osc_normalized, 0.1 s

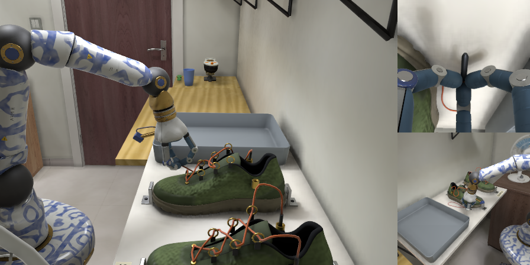R 452 198 1120, 25 4 -97, 29 95 11, 3, tips 0 -11 132, 9 6 132, -7 4 131. Base. Camera 642 -643 1567, -15 92 -37, 99 17 1

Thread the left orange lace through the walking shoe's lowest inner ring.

[0.001, -0.015, 0.035, -0.004, -0.017, 0.121, 0.99, 0.000, 0.000, 0.000, 0.000, 0.000, 0.000, 0.000, 0.000, 0.000, 0.000, 0.000, 0.000]
